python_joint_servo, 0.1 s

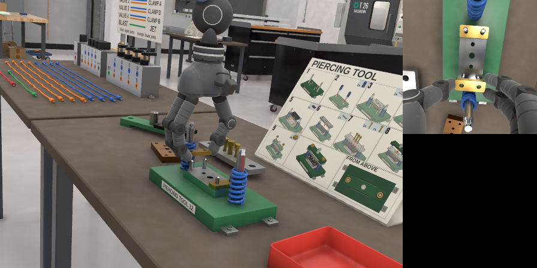R joints 119 32 -126 101 -66 19 -34, 794 -210 88, 0 0 -100, -99 -16 0, 50, tips 0 -37 176, 15 36 178, -15 36 178. Torso joints 673. Base. Camera 427 -1002 360, 41 87 -27, 91 -40 10
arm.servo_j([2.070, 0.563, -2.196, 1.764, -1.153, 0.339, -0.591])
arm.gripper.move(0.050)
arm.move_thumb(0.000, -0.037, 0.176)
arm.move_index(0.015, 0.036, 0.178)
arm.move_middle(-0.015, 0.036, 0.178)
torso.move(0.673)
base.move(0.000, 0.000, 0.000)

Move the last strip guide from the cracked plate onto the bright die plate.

arm.servo_j([2.068, 0.567, -2.195, 1.763, -1.150, 0.343, -0.594])
arm.gripper.move(0.035)
arm.move_thumb(0.000, -0.028, 0.174)
arm.move_index(0.015, 0.030, 0.176)
arm.move_middle(-0.015, 0.029, 0.177)
